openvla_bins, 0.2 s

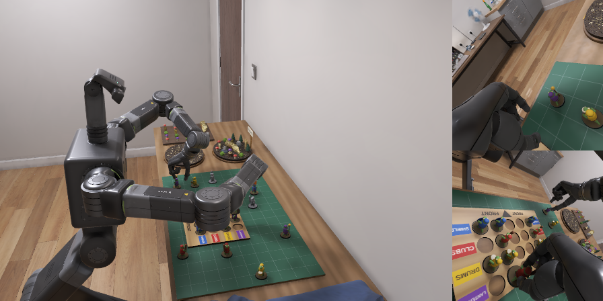R 29 203 1413, 11 86 50, -76 -26 60, 5, tips 15 31 124, 16 59 126, 7 43 70, -10 41 62, -21 39 56. L -202 116 1646, 1 91 41, 93 14 -33, 24, tips 15 -20 124, 15 -74 126, 7 -43 74, -10 -40 66, -22 -39 59. Base. Camera 875, -1 -91 -41

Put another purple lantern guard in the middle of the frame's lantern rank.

110 123 138 131 66 99 0 128 128 128 128 128 128 128 128 128 128 128 128 128 128 128 119 120 150 128 113 121 63 128 128 128 128 128 128 128 128 128 128 128 128 128 128 128 128 128 128
